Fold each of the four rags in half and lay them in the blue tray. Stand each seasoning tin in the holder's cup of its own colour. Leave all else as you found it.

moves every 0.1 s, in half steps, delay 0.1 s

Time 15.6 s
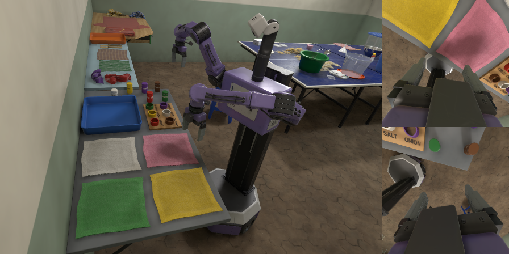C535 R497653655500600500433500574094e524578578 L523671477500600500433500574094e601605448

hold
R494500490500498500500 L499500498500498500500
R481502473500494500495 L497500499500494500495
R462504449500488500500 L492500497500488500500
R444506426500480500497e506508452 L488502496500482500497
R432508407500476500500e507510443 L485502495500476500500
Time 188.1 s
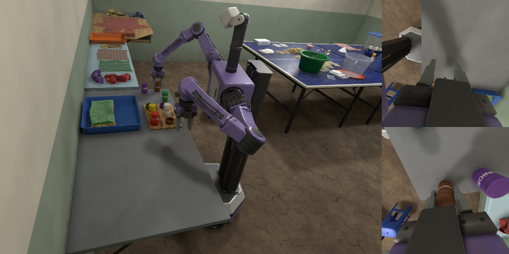C535 R461705667500600500404500471042e526597675 L512665478500600500404500471047e576639433

R500500500500500500495
R500500500500500500504
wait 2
Re509512516
R502500499e520530537
Re530550557
Re533566566
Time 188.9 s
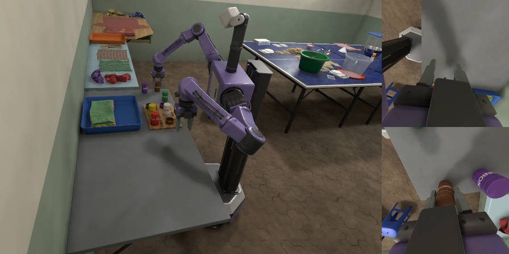C535 R461705667500600500404500471042e527599677 L512665478500600500404500471047e576639433

Re533578566
Re531584561
R498500501e531588554
Re528592547
Re524588538
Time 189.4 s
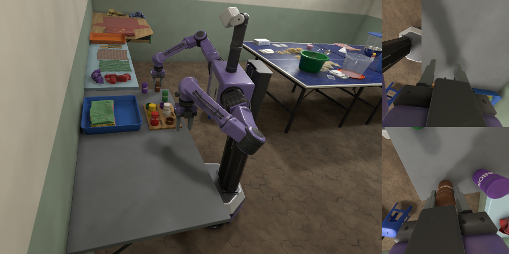C535 R461705667500600500404500471042e533614690 L512665478500600500404500471047e576639433

Re521586530
R500496500e517570521
R501480502e514548514
R501456502e514520507
R500426500e513508505
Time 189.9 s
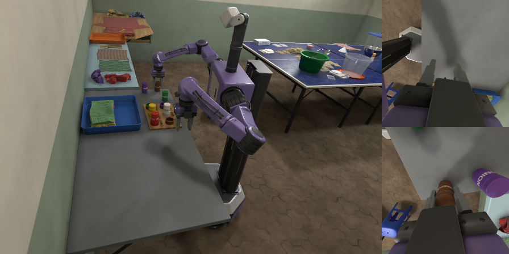C535 R461703667500600500404500471042e537630696 L512665478500600500404500471047e576639433

R502402495e512498504
R505392485e507496501
R509392470e501484497
R515410446e494484496
R521430424e488474492
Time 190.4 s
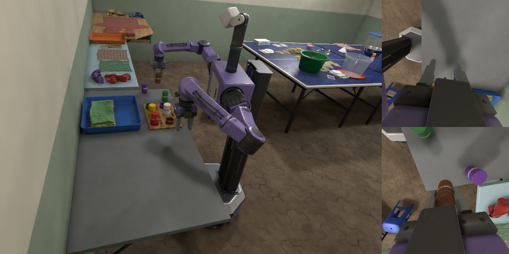C535 R462684664499600500404499471042e540630697 L512665478500600500404500471047e576639433

R527460407e482466488
R531482395
R532494388
R534500387
R534500387
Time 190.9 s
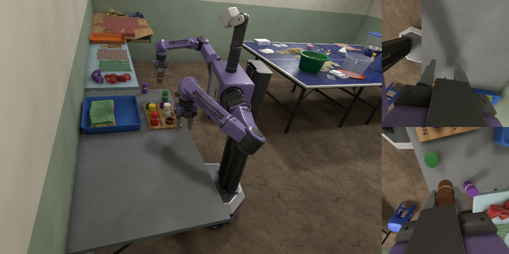C535 R467677645500600501404500471042e536623694 L512665478500600500404500471047e576639433

R532500388
R531500386e458448461
R533500385
R533502385
R533500385
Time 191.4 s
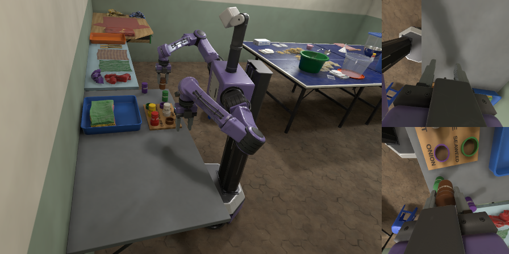C535 R474677622500600501404500471042e528612687 L512665478500600500404500471047e576639433

R533500385
R533500385
R533500385
R531500386
R533500385
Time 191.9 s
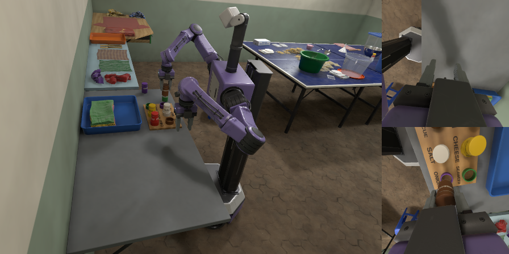C535 R481677599500600501404500471042e519600672 L512665478500600500404500471047e576639433

R532500383
R532500383
R531500384e467478403
R531500386
R531506390
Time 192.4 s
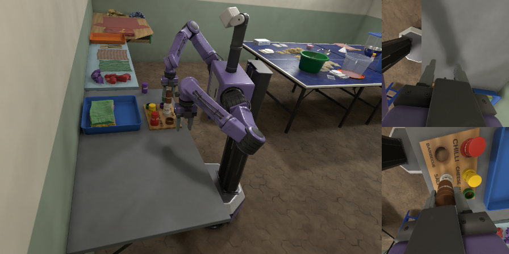C535 R488677576500600501404500471042e511592652 L512665478500600500404500471047e576639433

R527532403
R522560422
R512576450e467526440
R505576474
R500562489
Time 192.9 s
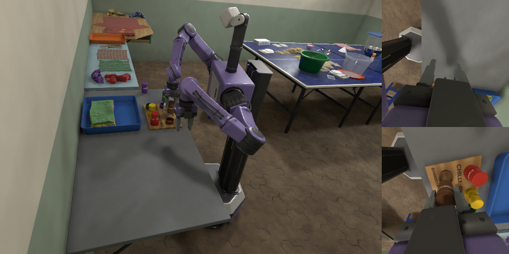C535 R493686559500600501404500471042e506592633 L512665478500600500404500471047e576639433

R499544498
R500524500
hold
hold
hold
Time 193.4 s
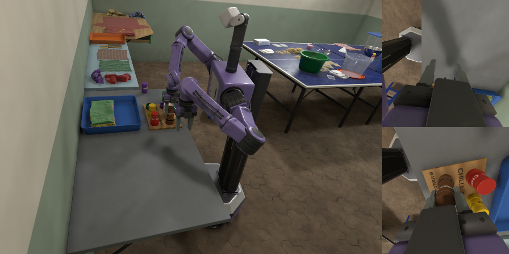C535 R493693558500600500404500471042e503596630 L512665478500600500404500471047e576639433

R500500500
R499502498
R498506496
R498508496
R497510499
R498512501
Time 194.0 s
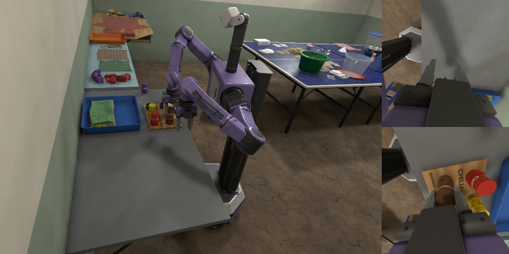C535 R493694558500600500404500471042e502596629 L512665478500600500404500471047e576639433

R500514500
R500516500
R500516500
hold
hold
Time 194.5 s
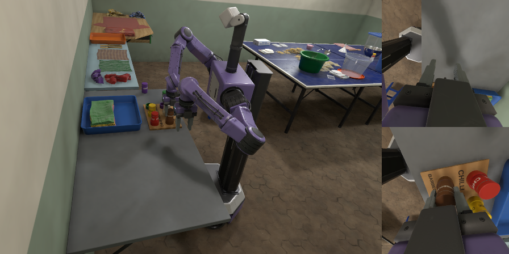C535 R492698558500600500404500471042e502597628 L512665478500600500404500471047e576639433

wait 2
R502506499
R502512499
R500518500
R500516500
R500512500
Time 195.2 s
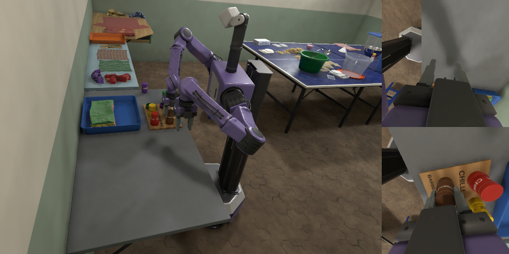C535 R493699558500600500404500471042e501598627 L512665478500600500404500471047e576639433

R500508500
hold
hold
hold
hold
R500502500500500500510
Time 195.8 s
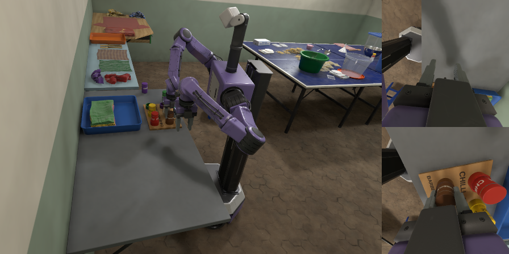C535 R493701558500600500404500471042e501599626 L512665478500600500404500471047e576639433

R500502500500500500505
R501500502
hold
R501498502500500500515
hold
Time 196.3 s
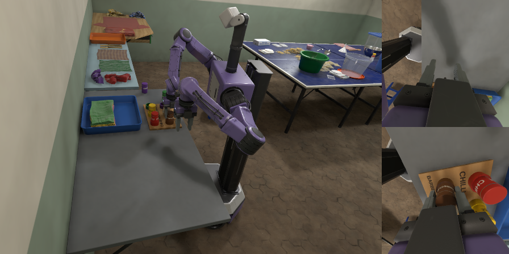C535 R493701558500600500404500471047e501599627 L512665478500600500404500471047e576639433

hold
hold
R500490500
R500470500
R497442503500500500503e513482527
R494416511
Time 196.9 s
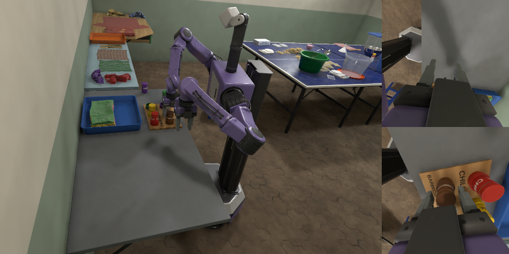C535 R492699558500600500404500471062e501598627 L512665478500600500404500471047e576639433

R484412530500500500503
R470428560
R457454585
R446478602e517512599
R442492608
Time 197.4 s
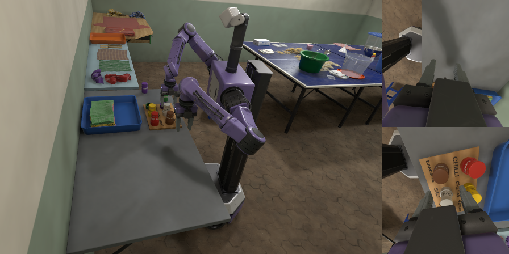C535 R487684568500600500404500471068e506593639 L512665478500600500404500471047e576639433

R441498610
R441500610
R441500610
R441502610e524534581
R439504611
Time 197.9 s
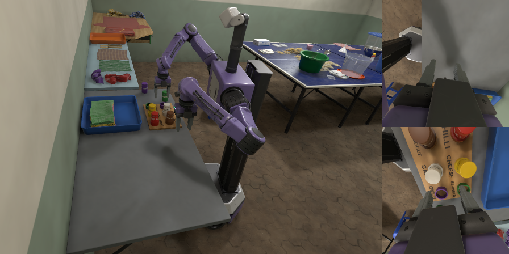C535 R475684590500600500404500471068e510598658 L512665478500600500404500471047e576639433

R440504613
R440504613
R441502610
R441502610e523536551
R441504610
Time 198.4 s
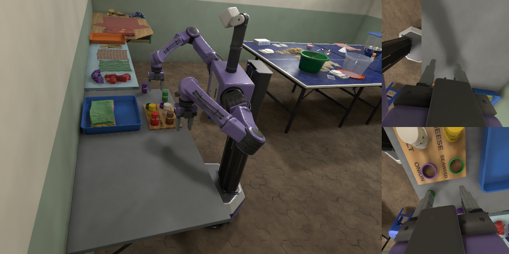C535 R463684612500600500404500471068e515605672 L512665478500600500404500471047e576639433

R441504610
R441506610
R441506610
R441504610
R441506610e502530516
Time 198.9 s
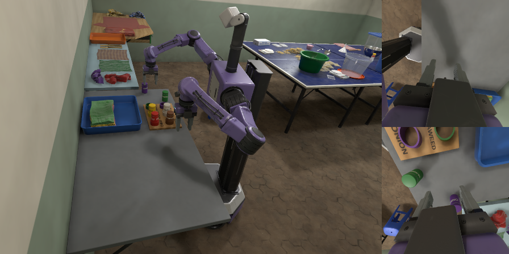C535 R450685634500600500404500471068e518612680 L512665478500600500404500471047e576639433

R445506604
R452506593
R461504574
R472502553
R483500533
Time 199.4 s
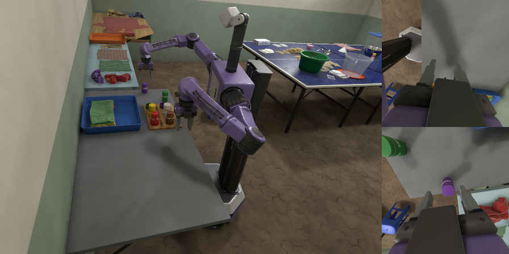C535 R440686654500600500404500471068e518616682 L512665478500600500404500471047e576639433

R490500517
hold
R498500501
hold
hold
hold
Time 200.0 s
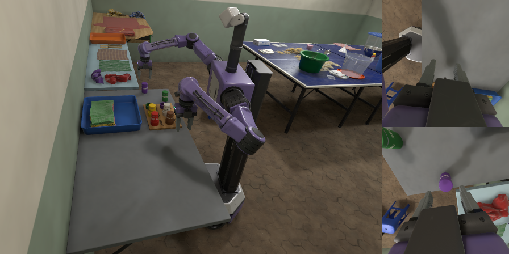C535 R438686657500600500404500471068e517617682 L512665478500600500404500471047e576639433

R500510500
R500522500
R499540498
R499552498
R499562498
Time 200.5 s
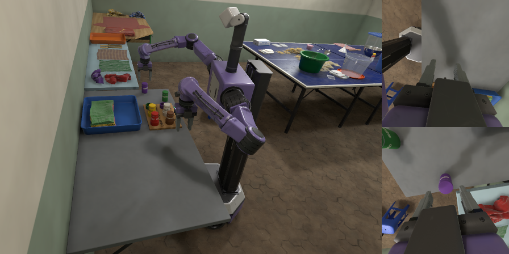C535 R438690656500600500404500471068e517618682 L512665478500600500404500471047e576639433

R502564499
R500558500
R500550500
R500536500
R500526500e497518503
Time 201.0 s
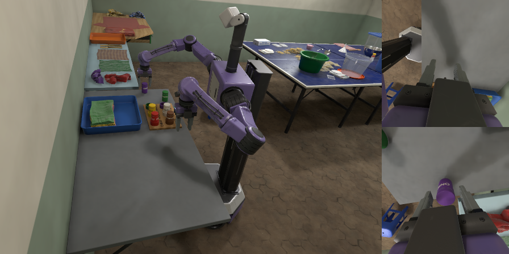C535 R438702656500600500404500471068e514621681 L512665478500600500404500471047e576639433

Re502510504
hold
hold
R502500499500500500495
hold
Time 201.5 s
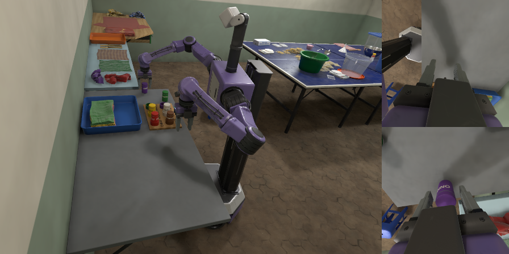C535 R438705656500600500404500471066e514623681 L512665478500600500404500471047e576639433

R500500500500500500495
hold
R500500500500500500495
hold
R500500500500500500495
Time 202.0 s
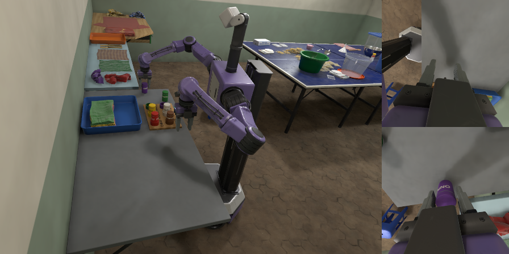C535 R438705656500600500404500471053e514623681 L512665478500600500404500471047e576639433

hold
R500500500500500500495
hold
R500500500500500500495
hold
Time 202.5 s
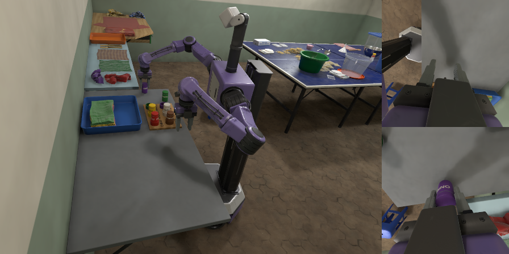C535 R438705656500600500404500471042e514623681 L512665478500600500404500471047e576639433

R500500500500500500495
R500500500500500500504
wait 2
R500482500
R500460500
R502430499
R505408496
R512398487
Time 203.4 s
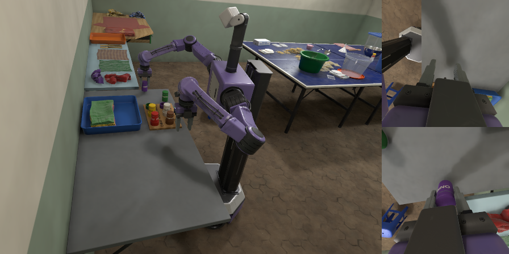C535 R438700656500600500404500471042e515621681 L512665478500600500404500471047e576639433

R522400474e524470505
R537422453
R549448435
R561472421
R566488413
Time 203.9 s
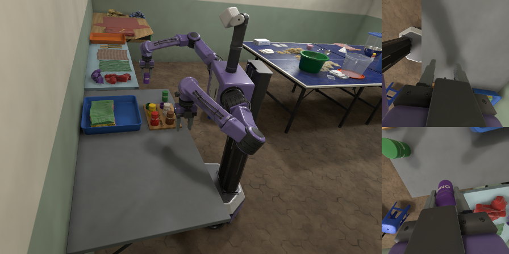C535 R443682650499600500404500471042e520615683 L512665478500600500404500471047e576639433

R567496410
R569500409
R569500409e505486496
R569500409
R567500410
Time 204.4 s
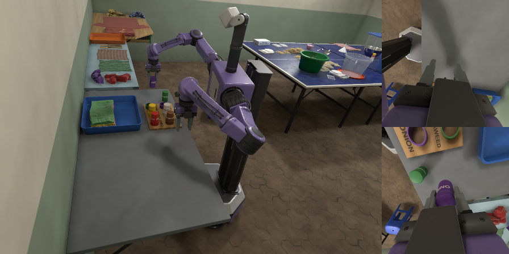C535 R457681632500600501404500471042e523611682 L512665478500600500404500471047e576639433

R567500410
R569500409
R568502412
R566518417e479478470
R557536427
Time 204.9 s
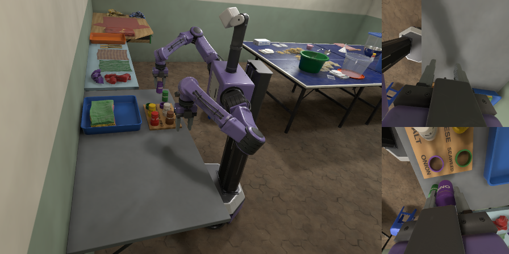C535 R471681614500600501404500471042e521605678 L512665478500600500404500471047e576639433

R539554447
R522562469
R510556487
R503542497
R500524500
